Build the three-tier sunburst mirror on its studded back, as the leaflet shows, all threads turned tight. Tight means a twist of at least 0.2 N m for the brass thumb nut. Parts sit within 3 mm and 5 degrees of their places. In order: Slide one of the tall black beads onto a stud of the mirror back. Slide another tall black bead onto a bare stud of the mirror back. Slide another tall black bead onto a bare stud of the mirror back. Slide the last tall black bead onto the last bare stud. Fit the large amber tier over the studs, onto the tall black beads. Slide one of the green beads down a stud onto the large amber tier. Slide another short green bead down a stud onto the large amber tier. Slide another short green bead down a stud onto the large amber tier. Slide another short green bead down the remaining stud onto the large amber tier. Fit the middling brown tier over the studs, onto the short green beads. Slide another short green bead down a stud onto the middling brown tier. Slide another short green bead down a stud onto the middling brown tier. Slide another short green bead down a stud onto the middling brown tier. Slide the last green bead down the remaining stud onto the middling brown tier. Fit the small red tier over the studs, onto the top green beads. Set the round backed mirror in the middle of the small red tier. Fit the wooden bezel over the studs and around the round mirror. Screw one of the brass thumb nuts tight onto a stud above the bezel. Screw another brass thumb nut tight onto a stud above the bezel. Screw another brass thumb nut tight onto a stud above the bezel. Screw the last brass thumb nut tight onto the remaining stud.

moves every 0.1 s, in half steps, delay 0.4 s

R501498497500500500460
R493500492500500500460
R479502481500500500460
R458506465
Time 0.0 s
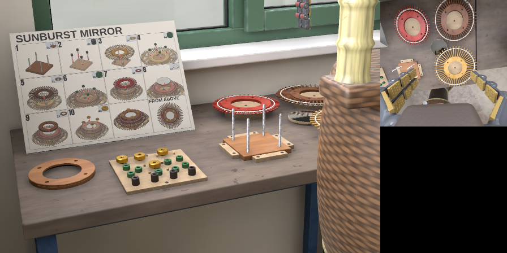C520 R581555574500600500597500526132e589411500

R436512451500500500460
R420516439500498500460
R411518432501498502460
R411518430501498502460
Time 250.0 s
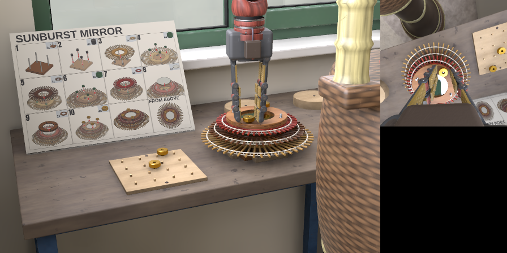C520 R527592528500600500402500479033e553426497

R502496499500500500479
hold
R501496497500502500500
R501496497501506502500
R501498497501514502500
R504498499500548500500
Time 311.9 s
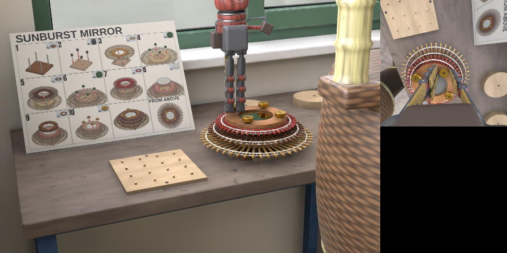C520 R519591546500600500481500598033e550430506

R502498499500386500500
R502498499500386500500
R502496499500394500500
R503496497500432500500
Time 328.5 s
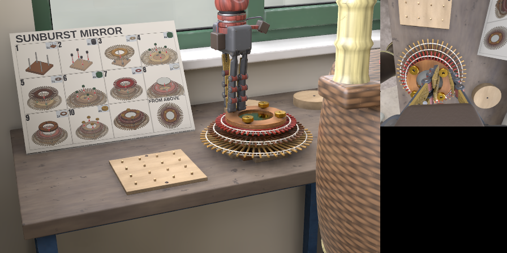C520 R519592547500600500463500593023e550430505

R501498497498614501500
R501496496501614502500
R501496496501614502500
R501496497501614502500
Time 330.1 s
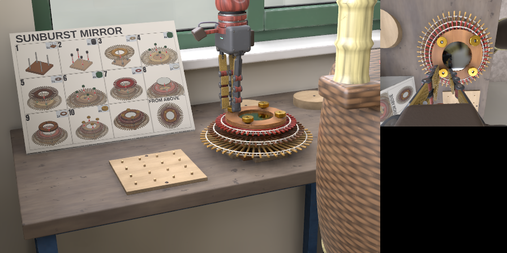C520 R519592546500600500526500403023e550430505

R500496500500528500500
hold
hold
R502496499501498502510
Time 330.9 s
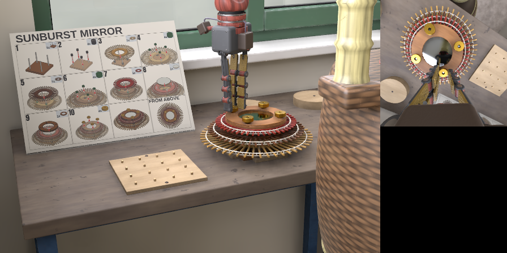C520 R519592546500600499438500421023e550431506

R501498497500386500500
R503498497501384502500
R503496497501384502500
R504496499500386500500
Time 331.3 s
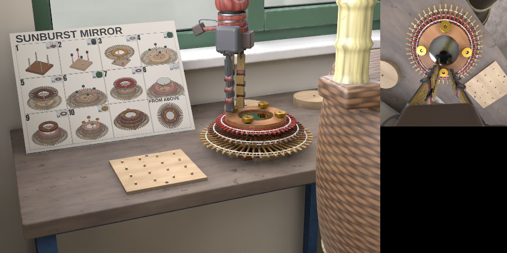C520 R519592546500600500476500403032e550430506

R502496499500386500500
R502498499500386500500
R502498499500386500500
R504496499500386500500
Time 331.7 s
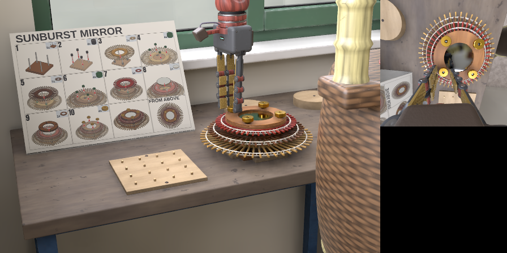C520 R519592546500600500555500416033e550430505

R504496499500386500500
R502496499500386500500
R501498497500386500500
R501496497500386500500
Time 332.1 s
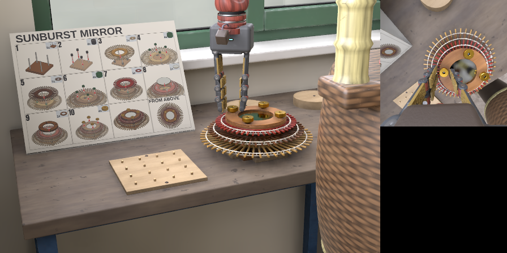C520 R519592546500600500599500483033e550431506

R504496499500386500500
R502496499501386502500
R502498499501386502500
R502498499500386500500
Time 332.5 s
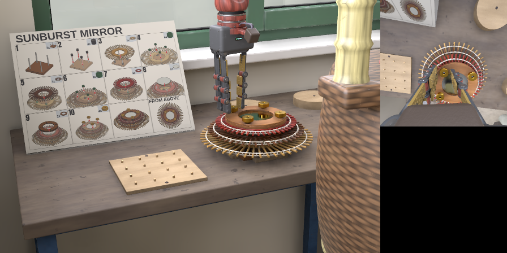C520 R519592546500600500580500560033e550431506

R502496499502384499500
R501496497502384499500
R503496497500386500500
R504496499500386500500
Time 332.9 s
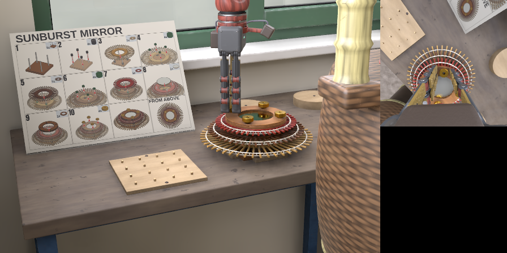C520 R519592546500600500511500599033e551431506

R502496499500386500500
R502496499500386500500
R501498497500386500500
R502498499500386500500
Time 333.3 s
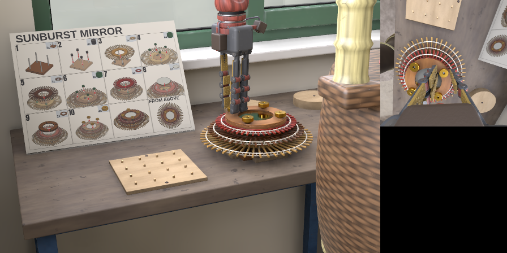C520 R519592546500600500434500575033e550431505

R503496497500394500500
R502496499501432502500
R504496499501472502500
hold
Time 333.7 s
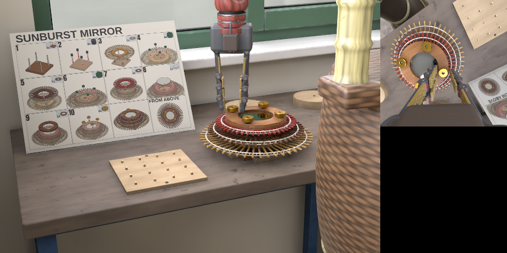C520 R519592546500600500400500503033e550431505

hold
R501496497500502500478
R501496497500504500500
R501496497500504500500
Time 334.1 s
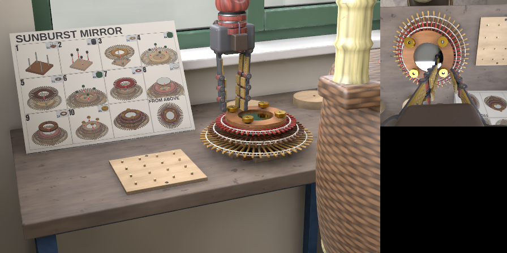C520 R519592546500600500407500463033e550431505

R502498499500512500500
R502498499500550500500
R502496499500588500500
R502496499500610500500
R501496497500614500500
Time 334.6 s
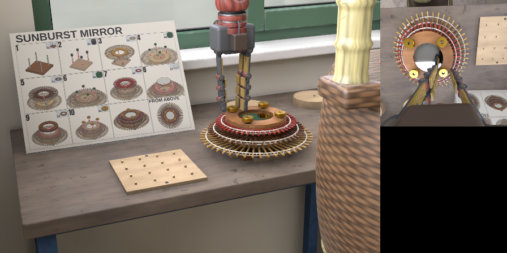C520 R519592546500600500407500464033e550430505

R501496497500614500500
R501496497500614500500
R501496497500614500500
R501496497500614500500
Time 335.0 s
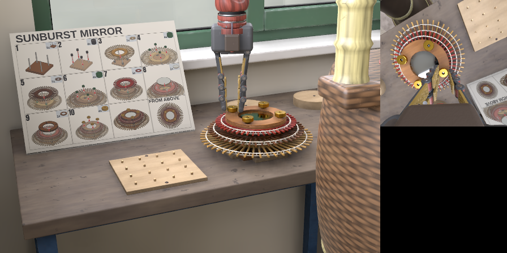C520 R519592546500600500401500516024e550431506

R501496497501614502500
R501496497501614502500
R501496497501614502500
R501496497500614500500
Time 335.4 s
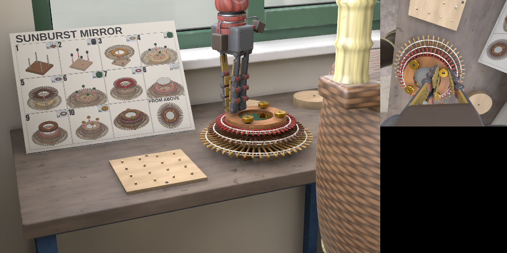C520 R519592546500600500436500577023e550431505

R501496497500616500500
R501496497501614502500
R501496497501614502500
R501496497501614502500
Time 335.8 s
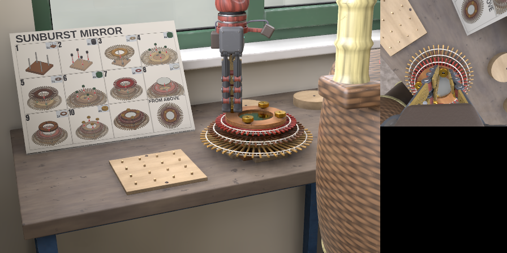C520 R519592547500600500523500597023e550431505

R499496498499614503500
R499496498501614502500
R499496498501616502500
R499496498501610502500
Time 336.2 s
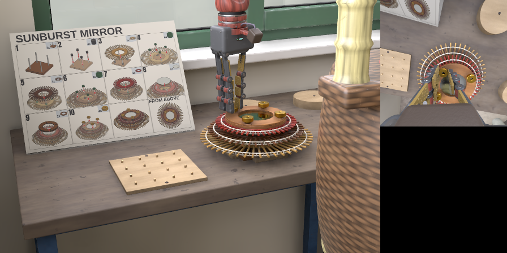C520 R519592546500600500587500550023e550431505

R499496498499586503500
R500496500500558500500
R503496501500542500500
R502496499500538500500
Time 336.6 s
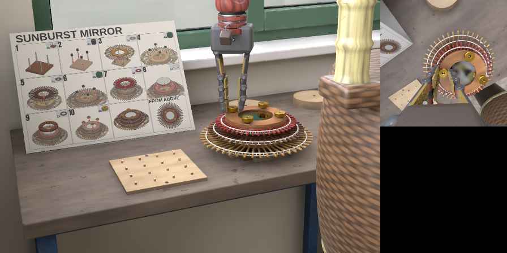C520 R519592546500600500596500471024e550431505

R504496499500488500500
R501496497
hold
hold
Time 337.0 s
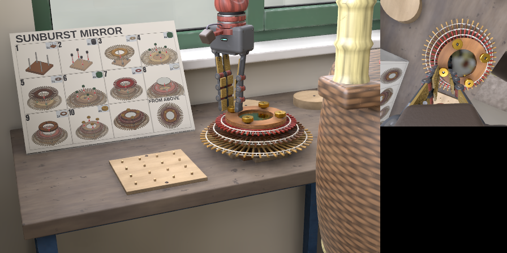C520 R519592546500600500572500430023e550431505

hold
R502496499501500502537
hold
hold
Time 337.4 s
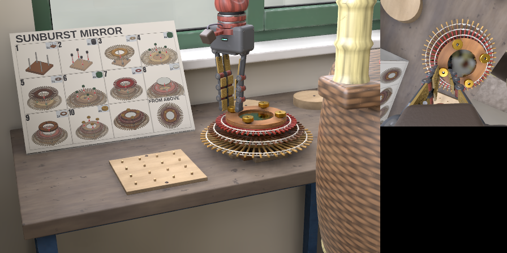C520 R519592546501600500575499434023e550431505

R502496499500498500500
hold
hold
R503498497
R503496497
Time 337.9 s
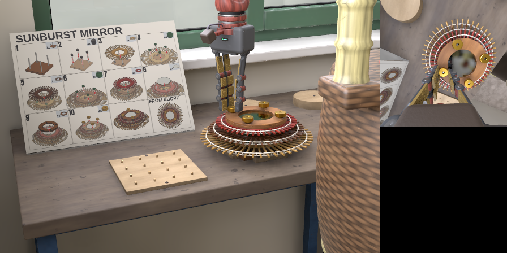C520 R519592546500600500575500434023e550431505

R503488497
R501478497
R503458497
R505438496
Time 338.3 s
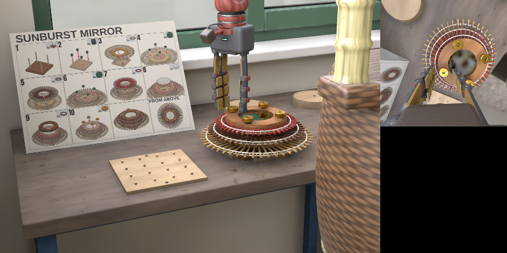C520 R519592546500600500575500434051e550431505

R510420493
R518412484
R526414471
R537424459
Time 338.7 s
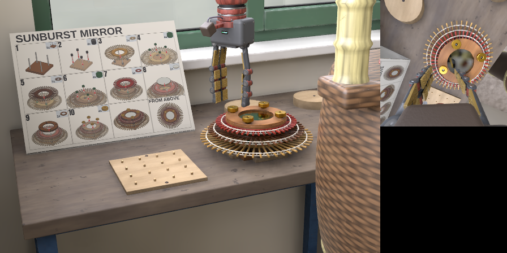C520 R519586546500600500575500434060e552428503

R548440445
R554450439
R555464436
R555474441
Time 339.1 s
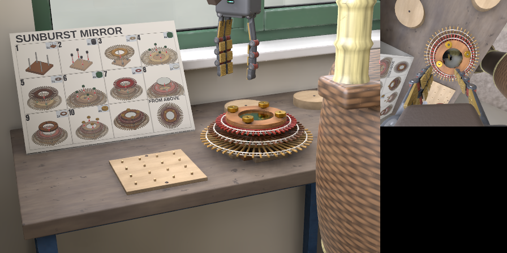C520 R523570542500600500575500434060e559416494

R544484453
R530488468
R515492483
R506496494
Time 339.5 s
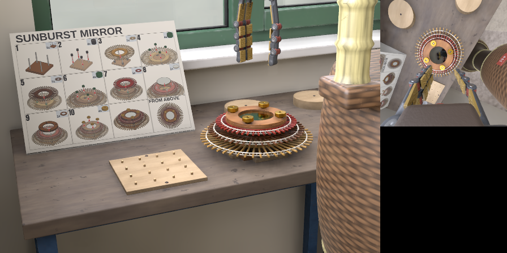C520 R534560530499600501575501434060e570407481

hold
hold
hold
hold
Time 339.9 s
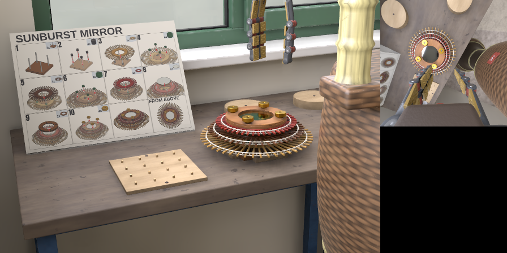C520 R539559524500600500575500434060e575404474

hold
hold
hold
hold
hold
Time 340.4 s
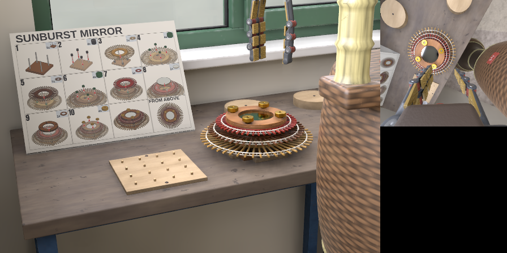C520 R539559524500600500575500434060e574404474

hold
hold
hold
hold
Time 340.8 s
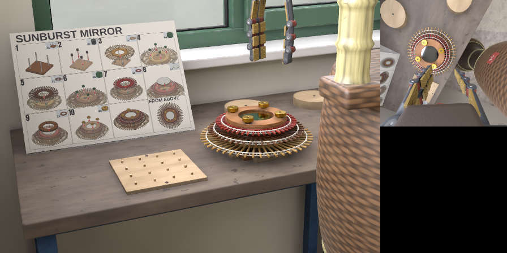C520 R539559524500600500575500434060e574404474

hold
hold
hold
hold
